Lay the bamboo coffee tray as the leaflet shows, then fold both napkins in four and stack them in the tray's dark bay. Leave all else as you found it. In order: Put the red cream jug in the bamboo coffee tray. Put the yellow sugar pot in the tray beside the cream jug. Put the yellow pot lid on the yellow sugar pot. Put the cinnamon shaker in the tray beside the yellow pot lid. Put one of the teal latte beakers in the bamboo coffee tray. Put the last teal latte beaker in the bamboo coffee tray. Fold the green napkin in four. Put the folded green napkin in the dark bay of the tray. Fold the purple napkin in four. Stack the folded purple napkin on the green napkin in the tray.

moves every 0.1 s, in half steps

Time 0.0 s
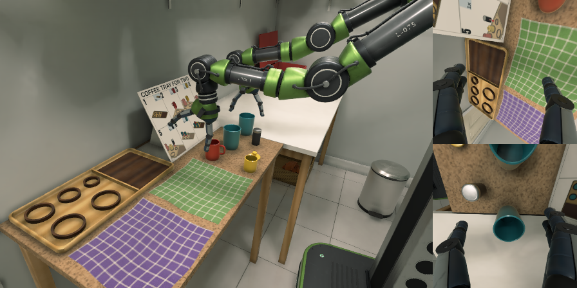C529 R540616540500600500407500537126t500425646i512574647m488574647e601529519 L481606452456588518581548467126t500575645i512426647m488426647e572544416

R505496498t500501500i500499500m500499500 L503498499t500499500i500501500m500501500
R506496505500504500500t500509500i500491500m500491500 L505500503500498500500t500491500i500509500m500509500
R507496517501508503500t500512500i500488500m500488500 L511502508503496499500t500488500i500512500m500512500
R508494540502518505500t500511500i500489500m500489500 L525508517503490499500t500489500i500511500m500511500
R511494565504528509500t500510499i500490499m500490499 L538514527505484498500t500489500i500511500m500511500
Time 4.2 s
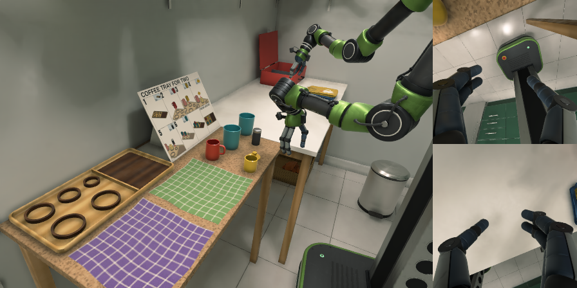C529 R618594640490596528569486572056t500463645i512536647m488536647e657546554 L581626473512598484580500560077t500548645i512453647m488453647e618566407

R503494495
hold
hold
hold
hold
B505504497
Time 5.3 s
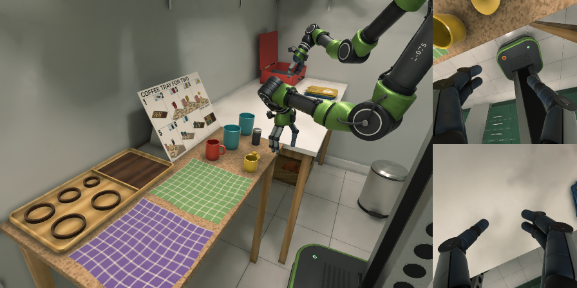C529 R615594639491596528571487569056t500463645i512536647m488536647e648546550 L571625474511598483582500557077t500548645i512453647m488453647e602566406

L499500497 B546534473
R501498498500502500500 B550537470
R501498498 B552539468
B554540468
B555540468
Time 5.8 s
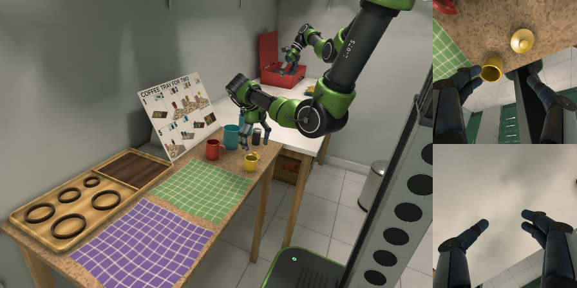C529 R605594636495596529579486560056t500463645i512536647m488536647e628546545 L543625477509598482588500547077t500548645i512453647m488453647e566566406

B554539468
B552538469
B549536471
B544533473
B539528476
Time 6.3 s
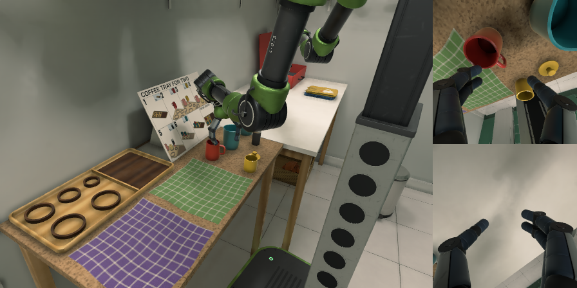C529 R593594635498596529586486549056t500463645i512536647m488536647e608546541 L512626485507598481593500536077t500548645i512453647m488453647e530566411

B532524481
B525519485
B518514489
B510507494
hold
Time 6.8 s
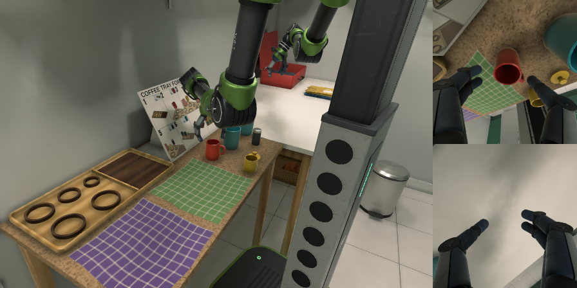C529 R589594635500596529588486545056t500463645i512536647m488536647e599546540 L500626489506598481595500531077t500548645i512453647m488453647e514566415

hold
hold
R499488497e498488504 L499490497e497490505
R495474497e498476504 L495478497e498476504
R495462497e499462502 L495466497e498464504
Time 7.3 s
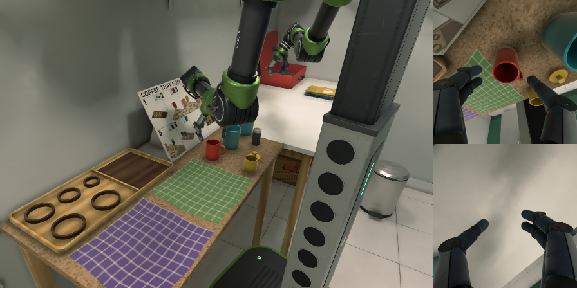C529 R590592635500596529588487545056t500463645i512536647m488536647e599545541 L501624489506598481595500531077t500548645i512453647m488453647e514565415

R499462497e499462502 L499464497e498464504
Re501474503 Le498474504
L504488497
R502496496
R499496497
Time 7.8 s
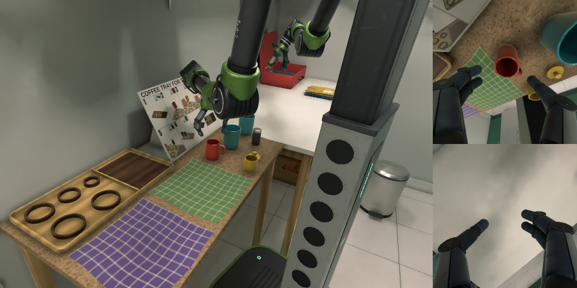C529 R590588635500596529588487545056t500463645i512536647m488536647e599540541 L501619489506598481595500531077t500548645i512453647m488453647e514560415

hold
hold
hold
L506522492500504500500
L513544489500508500500
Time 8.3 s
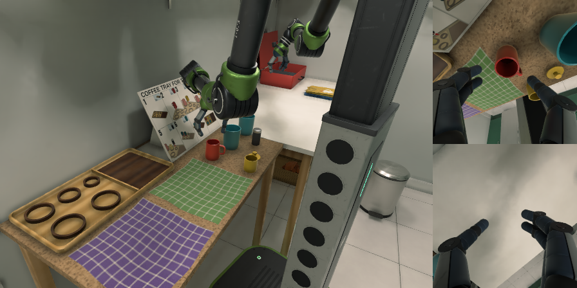C529 R589588635500596529588486545056t500463645i512536647m488536647e599540541 L500620489506598481595500530077t500548645i512453647m488453647e514560415

L514562487500510500500
L509564491
L503562495
L500554496
L500536496
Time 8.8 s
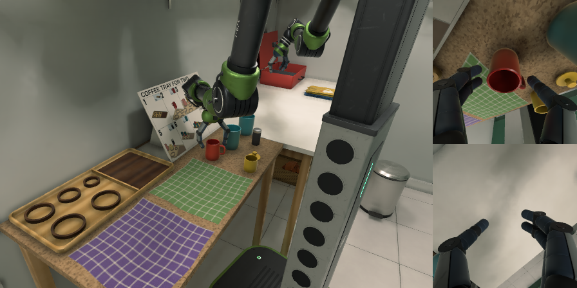C529 R589588635500596529588486545056t500463645i512536647m488536647e599540541 L502633488505598480597500526077t500548645i512453647m488453647e514560416

hold
hold
Lt500495500i500504500m500504500
Lt500488500i500512500m500512500
Lt500488500
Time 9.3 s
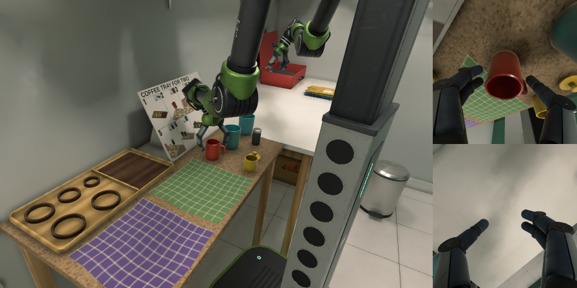C529 R589588635500596529588486545056t500463645i512536647m488536647e599540541 L502636488505598480597500526069t500543645i512457647m488457647e514560416

Lt500488500i500512500m500512500
Lt500488500i500512500m500512500
Lt500498500i500501500m500501500
Lt500494499i500504499m500503499
Lt500489497i500508498m500507498
L499496497t500487497i500510498m500509498
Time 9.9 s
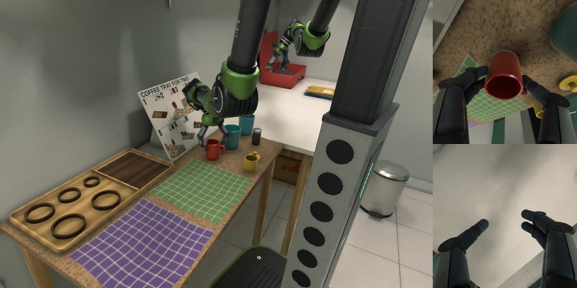C529 R589588635500596529588486545056t500463645i512536647m488536647e599540541 L502636488505598480597500526051t500534646i512465647m488466647e514560416

L497478494506502501500t500486497i500512498m500511498
L490458488513504505500
L478452477523510508500
L466456466531516514500m500511498
L450466453533522519500
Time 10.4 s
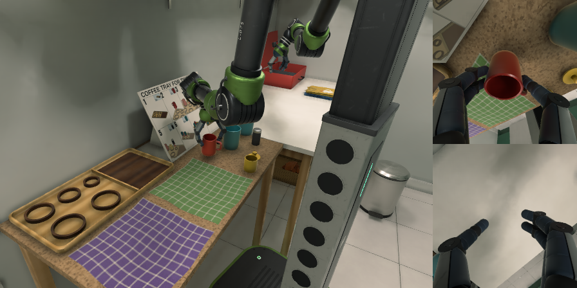C529 R589588635500596529588487545056t500463645i512536647m488536647e599540541 L499629485501600492598501521050t500534645i512466647m488466647e516562408

L438472442531526523500
L425478436523530525500
L419482430516532531500
L415484429509532534500
L413486425504532536500
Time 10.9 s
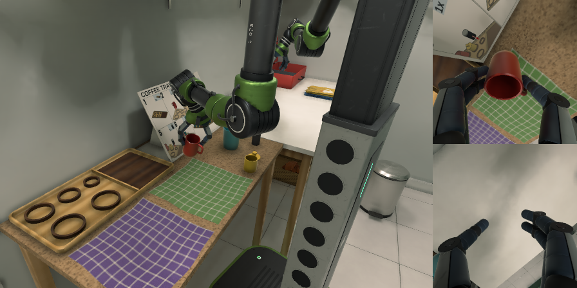C529 R589588635500596529588487545056t500463645i512536647m488536647e599540541 L482624473482598511598518501050t500534645i512466647m488466647e523562394

L411486424497532537500
L408488425490532536500
L407488424486532536500
L407488424482532534500
L407490424477532531500
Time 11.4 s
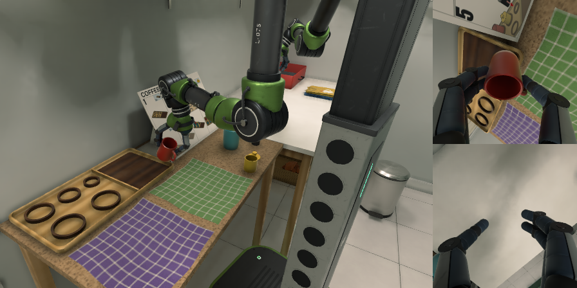C529 R589588635500596529588487545056t500463645i512536647m488536647e599540541 L460622456459590514586543474050t500534645i512466647m488466647e527562390

L407490424474532527500
L404490425469530524500
L403490422468530522500
L400492423467532516500
L400490423465534511500
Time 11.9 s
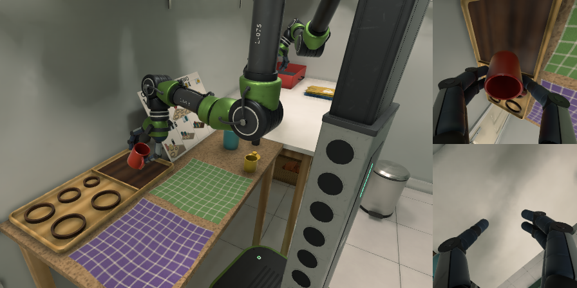C529 R589588635500596529588487545056t500463645i512536647m488536647e599540541 L439620440448585506569547445050t500534645i512466647m488466647e526562393

L400492423465534506500
L399492422465534502500
L400492420466534496500
L397492421468534492500
L399494422471536487500
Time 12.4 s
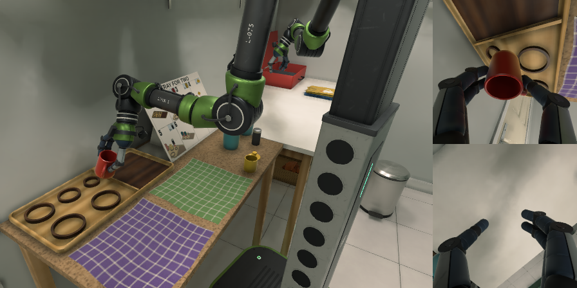C529 R589588635500596529588486545056t500463645i512536647m488536647e599540541 L420619425449586500554532422050t500534645i512466647m488466647e515562399

L400496423473536483500
L402496424474536482500
L401498426477536479500
L401502426482538479500
L399506425485538476500
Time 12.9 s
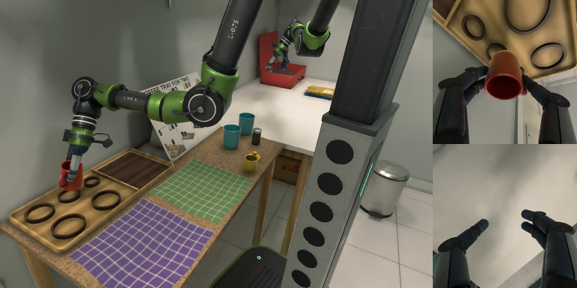C529 R589588635500596529588486545056t500463645i512536647m488536647e599540541 L397619408463593497530509405050t500534645i512466647m488466647e497559403

L402514424488540476500
L403522427491538475500
L418532437493532478500
L437538451497526485500
L463530472498516490500
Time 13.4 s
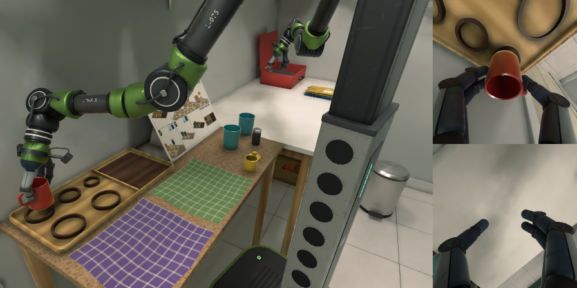C529 R589588635500596529588486545056t500463645i512536647m488536647e599540541 L380625395478598499509500400050t500534645i512466647m488466647e475550402

hold
hold
hold
hold
hold
hold
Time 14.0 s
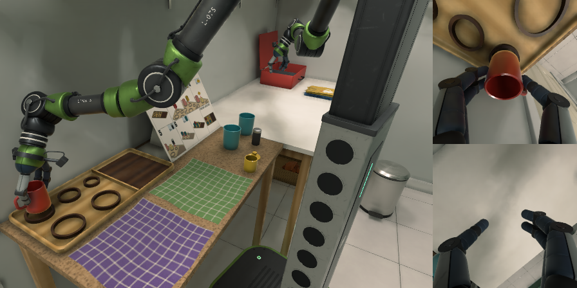C529 R589588635500596529588486545056t500463645i512536647m488536647e599540541 L378627394480598499505500400050t500534645i512466647m488466647e471547402

hold
L498498499
L498498499
hold
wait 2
L498510499
